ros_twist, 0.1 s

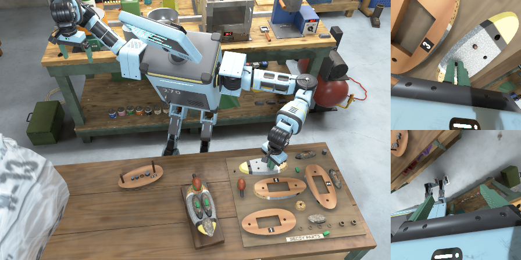R 308 -392 444, 0 0 -100, 0 -100 0, 110. L 354 504 34, 0 1 -100, -63 -78 0, 8. Base. Camera 1264 416 1221, -65 -19 -74, -27 96 -1

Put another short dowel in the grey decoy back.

right_twist: {linear: {x: 0.000, y: 0.000, z: 0.000}, angular: {x: 0.00, y: 0.00, z: 0.00}}
right_gripper: {position: 0.110}
left_twist: {linear: {x: 0.000, y: 0.000, z: 0.000}, angular: {x: 0.00, y: 0.00, z: 0.00}}
left_gripper: {position: 0.022}
cmd_vel: {linear: {x: 0.000, y: 0.000}, angular: {z: 0.00}}
